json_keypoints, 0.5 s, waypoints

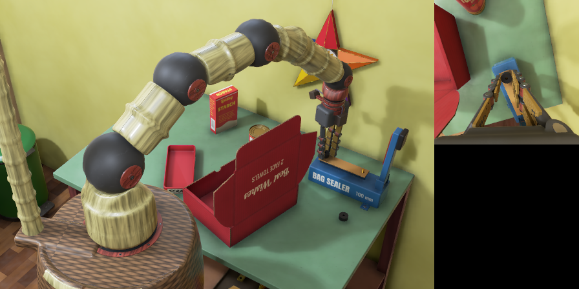R 664 -413 113, -1 1 -100, 78 -62 -1, 26. Base. Camera -898 -463 1425, 74 19 -64, 24 -97 -1
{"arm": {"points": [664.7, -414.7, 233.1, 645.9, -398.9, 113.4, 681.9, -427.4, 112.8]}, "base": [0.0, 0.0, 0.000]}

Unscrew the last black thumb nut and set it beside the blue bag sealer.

{"arm": {"points": [665.1, -413.6, 232.8, 648.7, -419.9, 112.7, 681.0, -403.0, 113.0]}, "base": [-0.1, 0.0, 0.000]}
